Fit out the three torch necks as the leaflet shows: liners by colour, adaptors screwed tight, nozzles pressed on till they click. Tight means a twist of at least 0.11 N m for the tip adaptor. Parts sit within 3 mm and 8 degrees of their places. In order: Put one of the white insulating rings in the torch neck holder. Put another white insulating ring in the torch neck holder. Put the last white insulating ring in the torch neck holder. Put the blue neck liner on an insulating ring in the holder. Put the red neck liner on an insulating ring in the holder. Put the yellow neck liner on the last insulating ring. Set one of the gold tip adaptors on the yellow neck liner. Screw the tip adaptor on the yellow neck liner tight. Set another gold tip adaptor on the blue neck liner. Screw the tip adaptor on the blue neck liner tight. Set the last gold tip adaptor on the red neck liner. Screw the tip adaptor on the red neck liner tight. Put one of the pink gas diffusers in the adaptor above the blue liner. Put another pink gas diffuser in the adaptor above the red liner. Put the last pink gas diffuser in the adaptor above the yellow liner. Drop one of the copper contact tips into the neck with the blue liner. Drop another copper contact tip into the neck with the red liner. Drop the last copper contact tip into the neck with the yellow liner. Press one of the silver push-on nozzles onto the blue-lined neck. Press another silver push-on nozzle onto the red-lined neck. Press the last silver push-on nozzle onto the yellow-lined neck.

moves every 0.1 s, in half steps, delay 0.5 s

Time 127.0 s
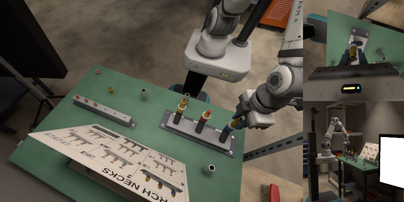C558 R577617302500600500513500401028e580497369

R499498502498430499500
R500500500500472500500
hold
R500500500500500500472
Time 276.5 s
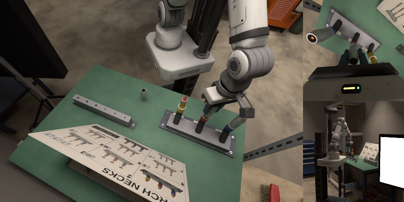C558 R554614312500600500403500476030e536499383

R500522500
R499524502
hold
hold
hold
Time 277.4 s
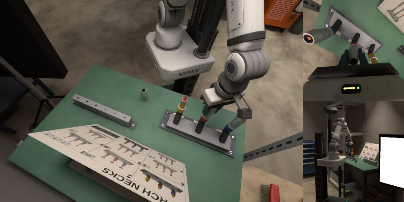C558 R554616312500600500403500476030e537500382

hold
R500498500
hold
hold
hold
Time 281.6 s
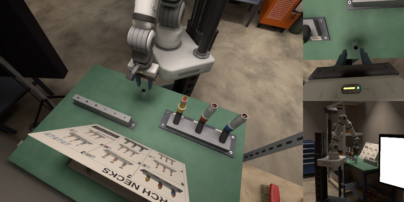C558 R492627350501600500407501538041e511493398

hold
hold
R499512502
R500526503
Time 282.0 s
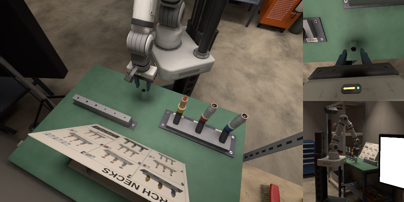C558 R491628350500600500408500538041e511493397

R500542503
R502552501
R500558500
R500556500
R499544502
R500530503
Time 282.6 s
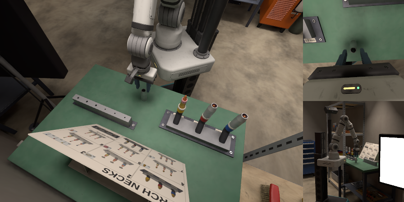C558 R491633350500600500408500538041e509495393

R500516500
hold
hold
R500498500498500499460
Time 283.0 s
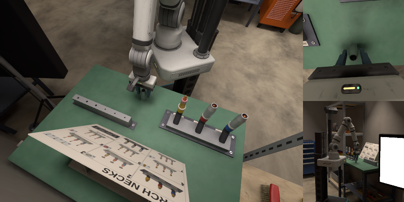C558 R491644351500600501408500538041e505501383

hold
R500500500500500500500
hold
hold
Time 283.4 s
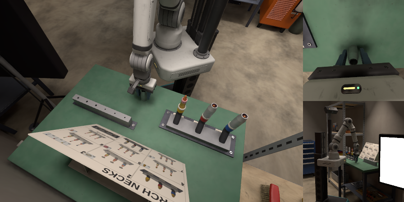C558 R491646351500600500408500538041e504502382

hold
hold
hold
R501480498
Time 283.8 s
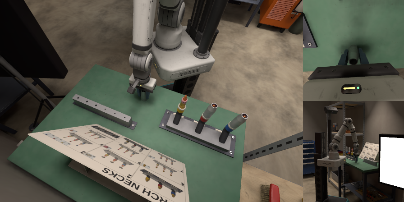C558 R491646351500600500407500538029e504502382

R505458496500498500500
R518428489500494500500
R531410478500490500500
R543402469500486500500
R552402464500484500500
R557404460500482500500
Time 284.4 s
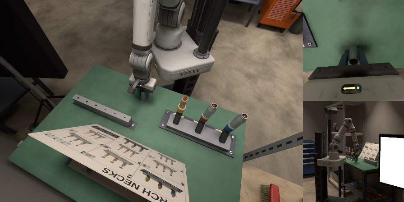C558 R491644350500600500407500538029e506499385

R561406458501482498500
R561408458501480498500
R561410455501480498500
R565412453500480500500
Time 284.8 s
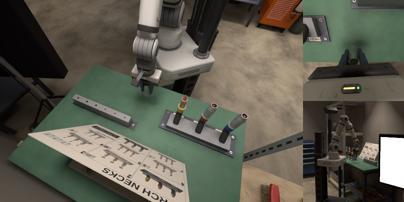C558 R498626346500600500405500530029e515492399

R569418451498478499500
R573442449500476497500
R574470448501476498500
R558502459500482500500
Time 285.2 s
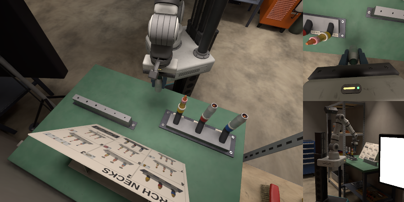C558 R510607337500600500402500517029e521489407

R535518476500488500500
R513516492
R502506497
hold
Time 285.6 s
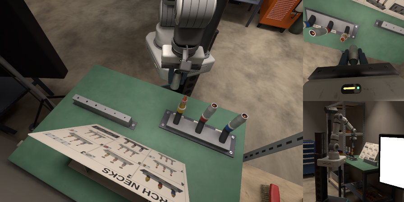C558 R524592327500600500400500501029e525489406

hold
hold
hold
hold
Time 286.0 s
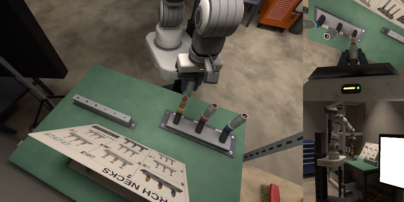C558 R531594322500600500400500494029e526491402

R500510500
R502520501
R502530501
R500532500
R500532500
R500532500
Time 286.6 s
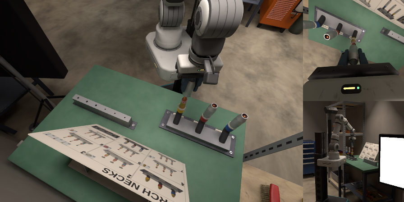C558 R531595322500600500400500494029e526491401

R500532500
R499532502
R500532500
R500532500
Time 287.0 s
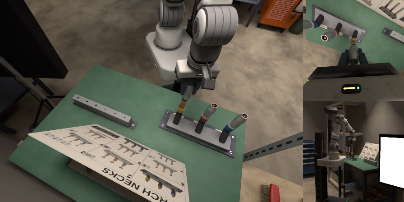C558 R531601322500600500400500494029e527492398

R500530500
R499526502
R500514500
hold
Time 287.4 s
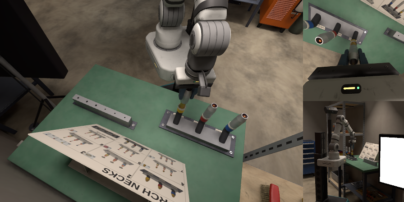C558 R531608322500600501400500494029e527493394

hold
R500504500
R500510500
R500514500
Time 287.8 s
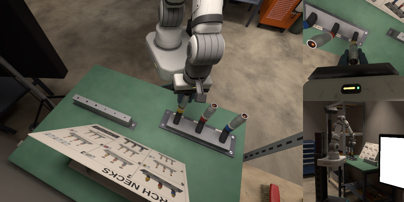C558 R531614322500600501400500494029e527495391

R500518500
R500522500
R500522500
hold
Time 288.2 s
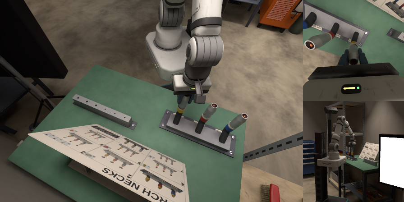C558 R531614322500600500400500494029e527495390

R500516500
hold
hold
R500506500
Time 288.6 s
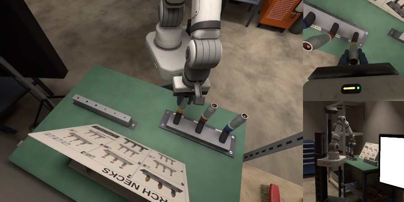C558 R531616322500600500400500494029e527495389

R500496500
hold
R500494500
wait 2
R500498500
hold
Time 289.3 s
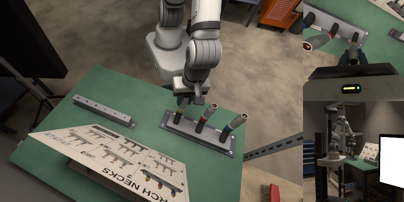C558 R531616322500600500400500494029e527495390

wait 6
R500500500500500500512
hold
hold
hold
hold
hold
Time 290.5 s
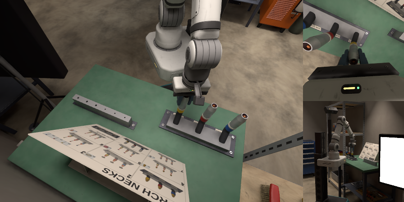C558 R531616322500600500400500494029e527495390

R500482500
R500462500
R499436502
R499420504500500500529
R499414522
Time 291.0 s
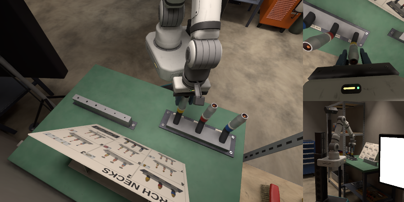C558 R531616322500600500400500494041e527495389

R498416543
R495426566
R496436579
R495446581500500500500
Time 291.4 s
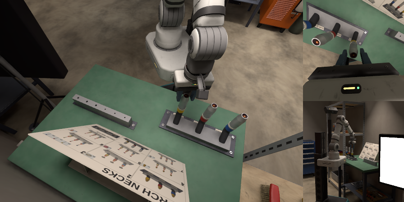C558 R531605323500600500400500494041e527492397

R495454574
R495466556
R497476538
R498488516
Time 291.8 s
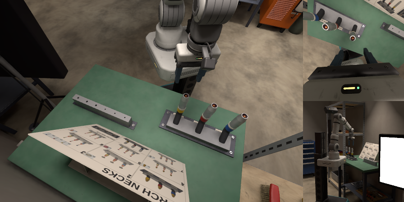C558 R530589335500600500400500494070e526487415

hold
R500500500
hold
hold
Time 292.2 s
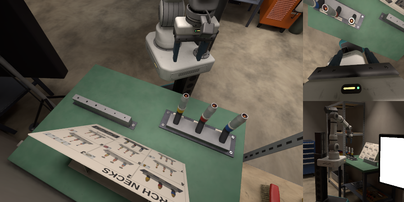C558 R530582347500600499400500494070e525486431

hold
hold
hold
hold
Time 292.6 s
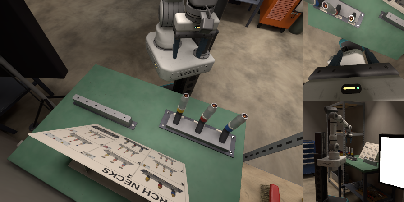C558 R529581347500600500400500494070e525486431

hold
hold
hold
hold
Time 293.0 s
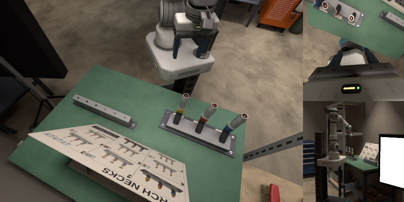C558 R530581347500600500400500494070e525486431

hold
hold
hold
hold
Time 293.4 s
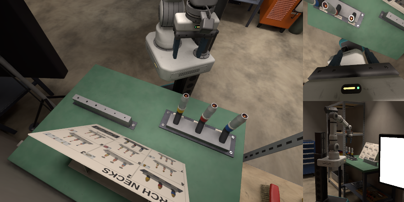C558 R530581347500600500400500494070e525486431

done
